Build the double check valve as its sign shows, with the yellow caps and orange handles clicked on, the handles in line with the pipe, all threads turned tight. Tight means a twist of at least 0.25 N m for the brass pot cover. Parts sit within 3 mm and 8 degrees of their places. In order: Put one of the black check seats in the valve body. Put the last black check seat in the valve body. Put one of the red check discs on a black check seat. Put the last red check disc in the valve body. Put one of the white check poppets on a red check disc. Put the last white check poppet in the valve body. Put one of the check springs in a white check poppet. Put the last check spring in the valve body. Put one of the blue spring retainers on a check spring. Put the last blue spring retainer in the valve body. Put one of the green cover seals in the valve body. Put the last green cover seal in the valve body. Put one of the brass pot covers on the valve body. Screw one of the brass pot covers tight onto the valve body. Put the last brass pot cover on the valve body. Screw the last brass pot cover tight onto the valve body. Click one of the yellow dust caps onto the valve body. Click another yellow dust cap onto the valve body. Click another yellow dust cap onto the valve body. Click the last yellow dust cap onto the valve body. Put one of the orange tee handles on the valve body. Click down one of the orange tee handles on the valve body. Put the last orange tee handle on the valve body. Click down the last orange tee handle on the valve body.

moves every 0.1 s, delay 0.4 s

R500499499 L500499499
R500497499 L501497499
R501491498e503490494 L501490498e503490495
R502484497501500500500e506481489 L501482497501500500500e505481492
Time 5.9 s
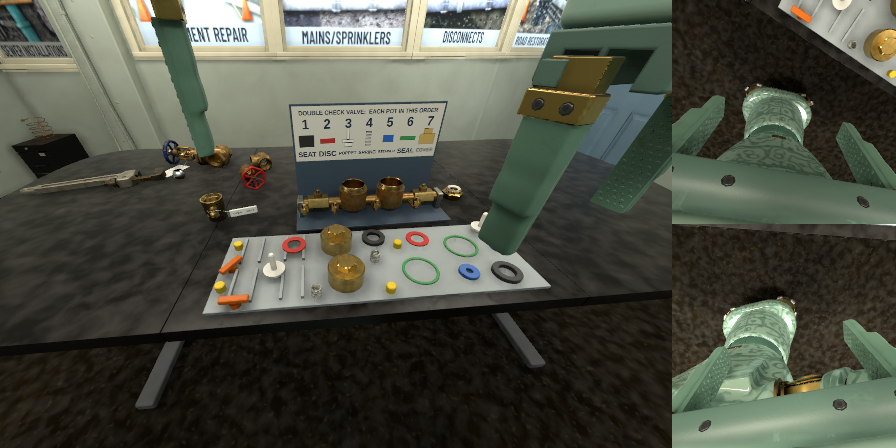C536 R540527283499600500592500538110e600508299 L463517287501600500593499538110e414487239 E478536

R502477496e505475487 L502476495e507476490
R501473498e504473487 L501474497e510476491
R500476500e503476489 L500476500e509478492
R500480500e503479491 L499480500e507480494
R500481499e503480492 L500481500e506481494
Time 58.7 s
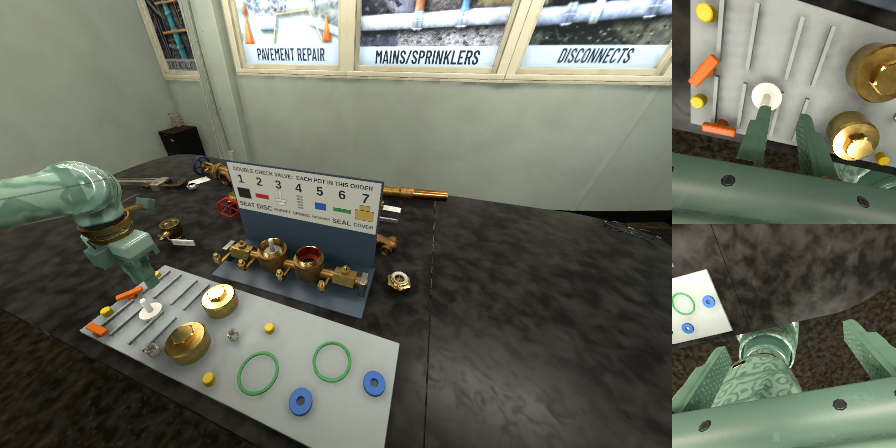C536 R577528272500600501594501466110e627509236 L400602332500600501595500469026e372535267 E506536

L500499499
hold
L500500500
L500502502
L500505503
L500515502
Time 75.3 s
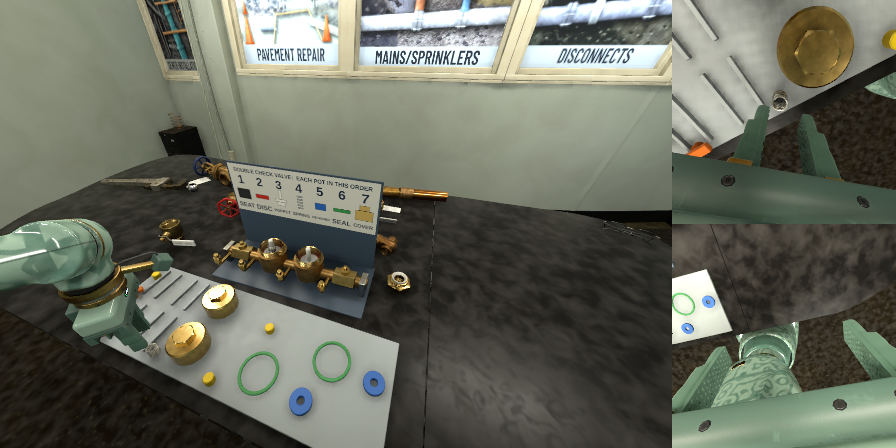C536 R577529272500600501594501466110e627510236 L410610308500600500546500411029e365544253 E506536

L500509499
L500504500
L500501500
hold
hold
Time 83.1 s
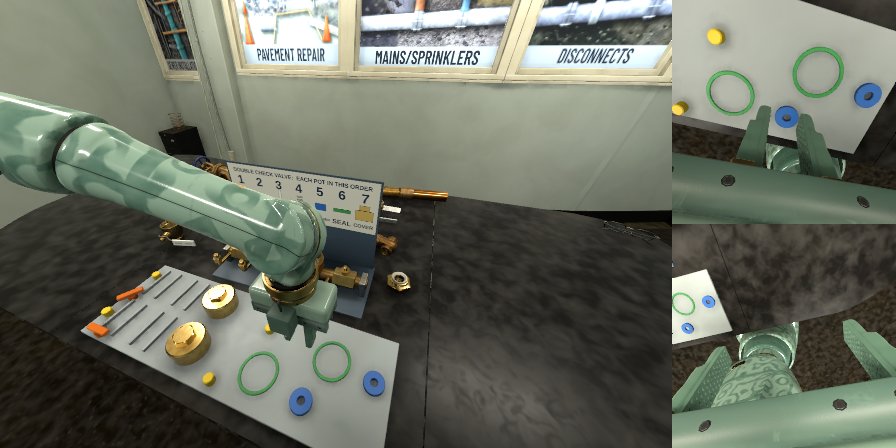C536 R577529272500600501594501466110e627510236 L486601297500600501595500469026e422515299 E506536

hold
hold
L499506499500500500523
L498513499
L498516499
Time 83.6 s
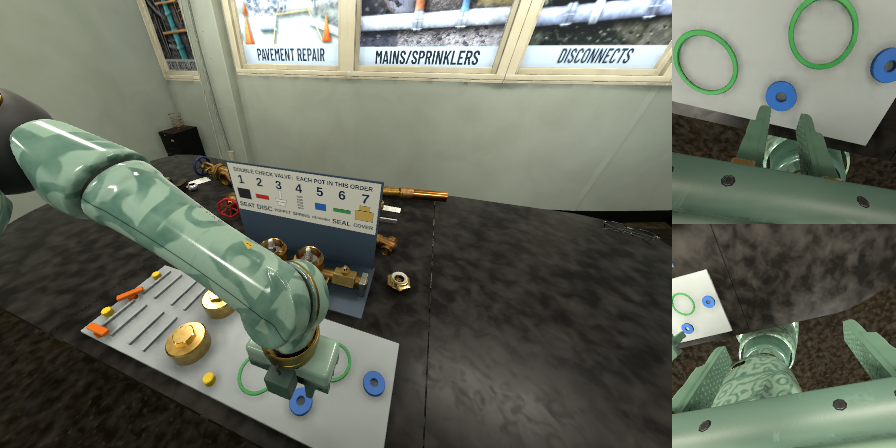C536 R577529272500600501594500466110e627510236 L487609288500600500595500469026e426518301 E506536

L498516499
L499521499
L500525500
L500522500
L499514499
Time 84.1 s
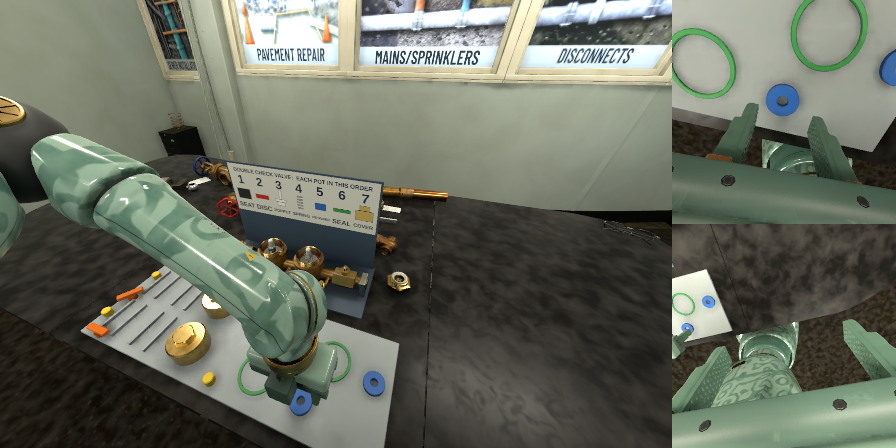C536 R577529272500600501594501466110e627510236 L486615288500600500595500469049e427523303 E506536

L499506499
hold
hold
hold
L500501499500500501482
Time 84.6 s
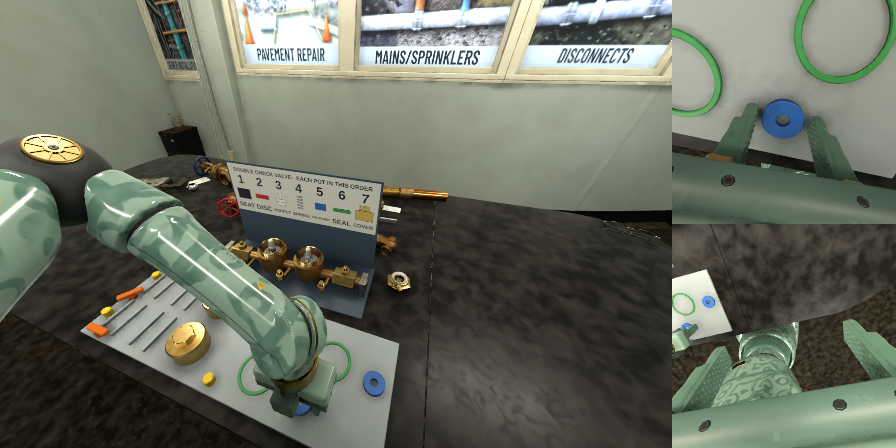C536 R577529272500600501594501466110e627510236 L486625288500600500595500469049e429530305 E506536

L500500500
hold
L499500500
hold
L499500500500500500500
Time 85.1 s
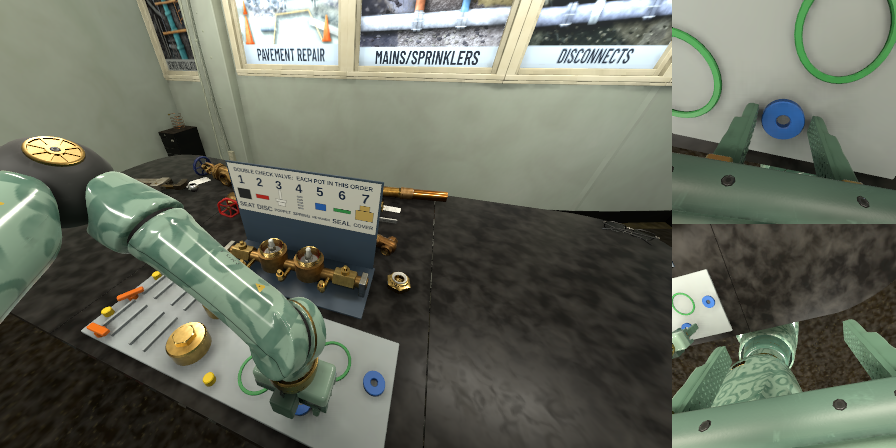C536 R577529272500600501594500466110e627510236 L486625288500600500595500469039e429530305 E506536

L500500500500500500490
L500500499
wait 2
L500485500
L499469502
L497458507
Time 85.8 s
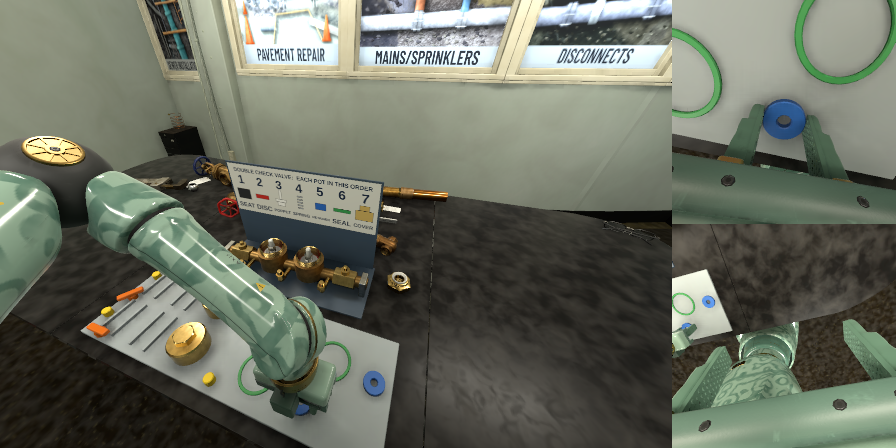C536 R577529272500600501594501466110e627510236 L486625288500600500595500469038e429530305 E506536

L495454513
L492458523
L489464533
L487471540
L485478544
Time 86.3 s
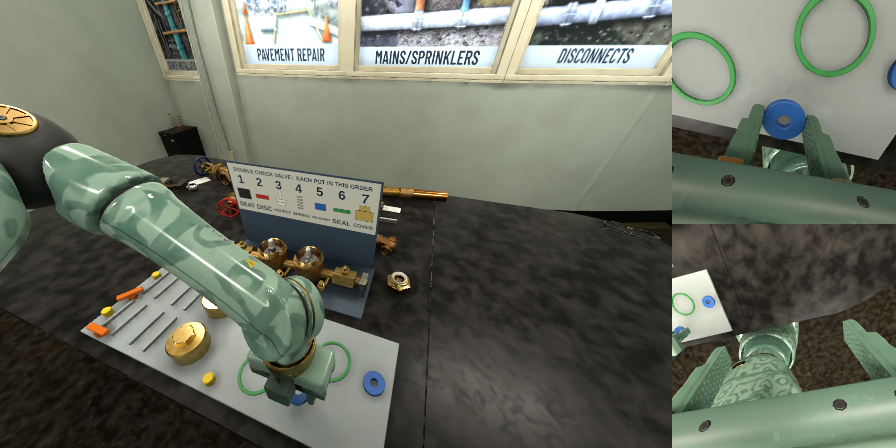C536 R577529272500600501594501466110e627510236 L485614289500600500595500469038e425521302 E506536

L484483546
L484486546
L484489547
L483492548
L483496548
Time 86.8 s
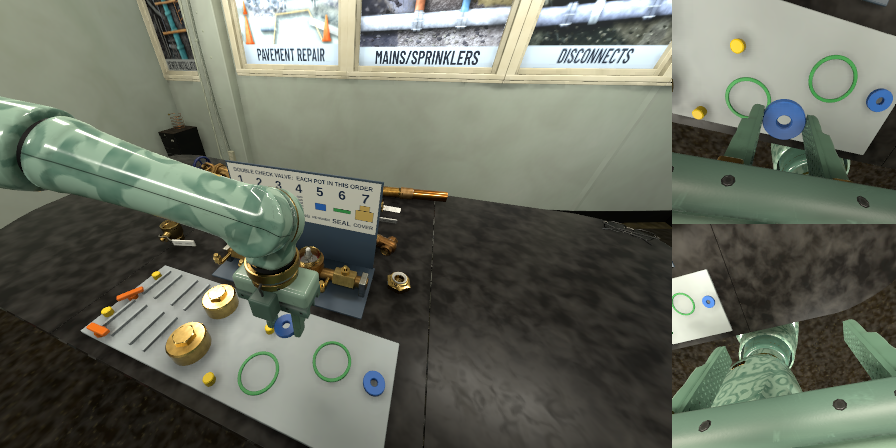C536 R577529272500600501594501466110e627510236 L479595308500600500595500469038e413514296 E506536

L483499549
L484503549
L484505548
L485505546
L486505541
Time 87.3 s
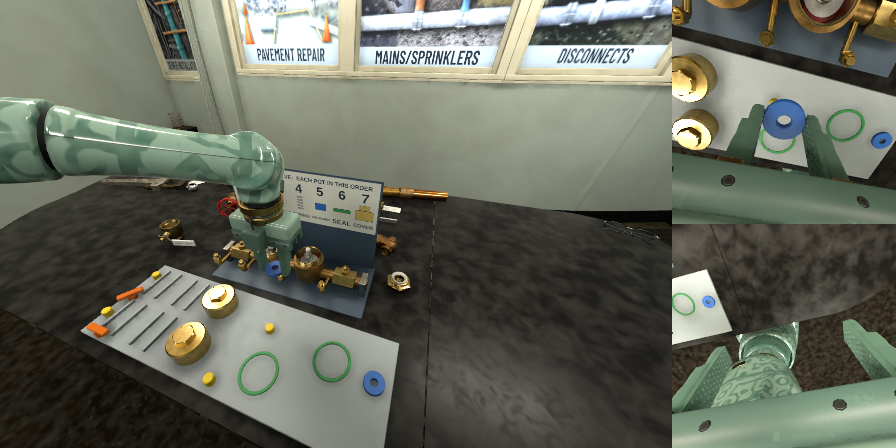C536 R577529272500600501594501466110e627510236 L469590337500600499595500469038e412520298 E506536

L489504532
L493502521
L498501510
hold
hold
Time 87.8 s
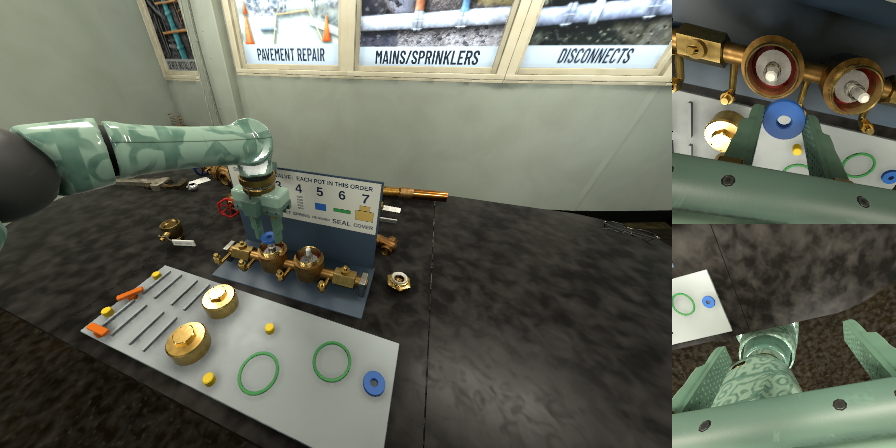C536 R577529272500600501594500466110e627510236 L461592360500600499595499469038e419527302 E506536

hold
L499507500
L499515500
L500517499
L500514499
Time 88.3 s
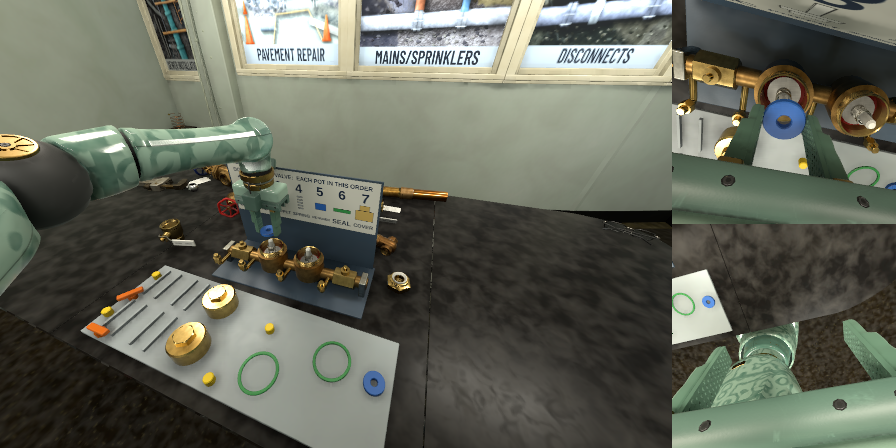C536 R577529272500600501594500466110e627510236 L459593366500600500595500469038e422530304 E506536

L500511499
L500509500
L500508499
L500506499
hold
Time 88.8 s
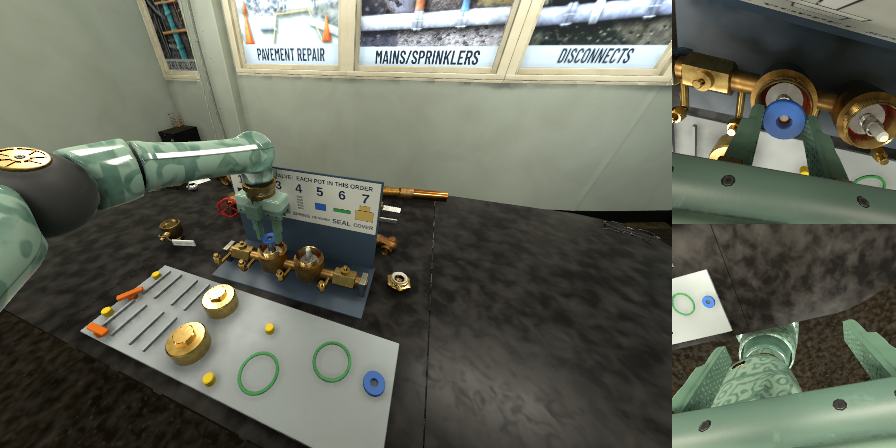C536 R577529272500600501594501466110e627510236 L458599366500600500595500469038e422534304 E506536

hold
L500500500500500500511
hold
hold
hold
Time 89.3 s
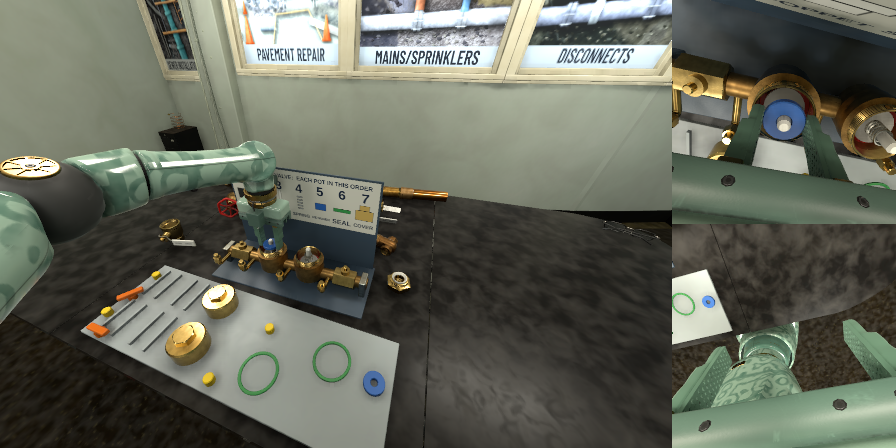C536 R577529272500600501594501466110e627510236 L459603366500600500595500469038e422536305 E506536

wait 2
L502484497e499488498
L505470493e498478496
L515469481
L526476468
L531485462
